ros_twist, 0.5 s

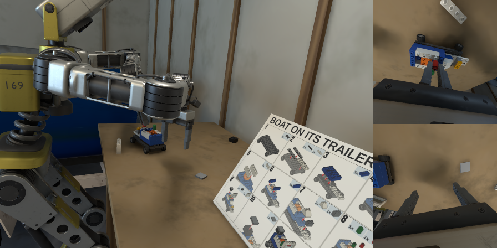R 414 -148 102, 0 0 -100, 56 -83 0, 86. L 346 60 117, 32 8 -94, -25 97 0, 14. Base. Camera 118 -970 419, 36 89 -27, 93 -35 9

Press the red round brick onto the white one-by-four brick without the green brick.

right_twist: {linear: {x: 0.000, y: 0.000, z: 0.000}, angular: {x: 0.00, y: 0.00, z: 0.00}}
right_gripper: {position: 0.086}
left_twist: {linear: {x: 0.001, y: 0.003, z: -0.013}, angular: {x: 0.00, y: 0.00, z: 0.02}}
left_gripper: {position: 0.000}
cmd_vel: {linear: {x: 0.000, y: 0.000}, angular: {z: 0.000}}
